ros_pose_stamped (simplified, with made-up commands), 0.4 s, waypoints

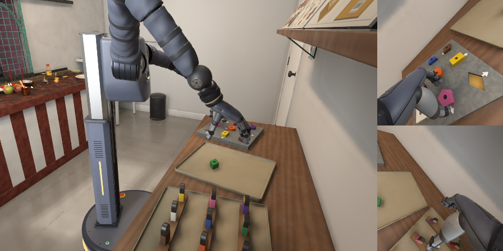R 421 -451 263, 0 0 -100, 100 0 0, 96, tips 15 -12 123, 21 106 124, 4 106 125, -13 107 122, -28 104 102. L 524 214 65, 0 0 -100, -83 56 0, 60, tips 15 -8 124, 24 -84 125, 6 -83 125, -10 -40 59, -22 -40 53. Base. Camera 237 -1157 597, 7 92 -39, 100 -6 5
right_pose: {position: {x: 0.4209, y: -0.4511, z: 0.2627}, orientation: {x: -0.707, y: -0.707, z: 0.000, w: 0.000}}
right_gripper: {position: 0.0960}
right_thumb: {thumb_x: 0.0149, thumb_y: -0.0120, thumb_z: 0.1231}
right_index: {index_x: 0.0211, index_y: 0.1056, index_z: 0.1242}
right_middle: {middle_x: 0.0039, middle_y: 0.1063, middle_z: 0.1253}
right_ring: {ring_x: -0.0125, ring_y: 0.1067, ring_z: 0.1216}
right_little: {little_x: -0.0282, little_y: 0.1044, little_z: 0.1022}
left_pose: {position: {x: 0.5237, y: 0.2143, z: 0.0649}, orientation: {x: 0.467, y: -0.884, z: 0.002, w: 0.000}}
left_gripper: {position: 0.0602}
left_thumb: {thumb_x: 0.0149, thumb_y: -0.0085, thumb_z: 0.1244}
left_index: {index_x: 0.0236, index_y: -0.0838, index_z: 0.1255}
left_middle: {middle_x: 0.0061, middle_y: -0.0835, middle_z: 0.1254}
left_ring: {ring_x: -0.0100, ring_y: -0.0399, ring_z: 0.0593}
left_little: {little_x: -0.0217, little_y: -0.0397, little_z: 0.0533}
base: {forward: 0.0000, left: 0.0000, turn_left: 0.000}

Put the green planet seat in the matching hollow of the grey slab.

right_pose: {position: {x: 0.4211, y: -0.4512, z: 0.2626}, orientation: {x: -0.707, y: -0.707, z: 0.000, w: 0.000}}
left_pose: {position: {x: 0.5017, y: 0.0983, z: 0.0819}, orientation: {x: 0.432, y: -0.902, z: -0.002, w: 0.002}}
left_gripper: {position: 0.0610}
left_thumb: {thumb_x: 0.0149, thumb_y: -0.0079, thumb_z: 0.1244}
left_index: {index_x: 0.0234, index_y: -0.0843, index_z: 0.1254}
left_middle: {middle_x: 0.0061, middle_y: -0.0843, middle_z: 0.1254}
left_ring: {ring_x: -0.0099, ring_y: -0.0399, ring_z: 0.0645}
left_little: {little_x: -0.0208, little_y: -0.0395, little_z: 0.0589}
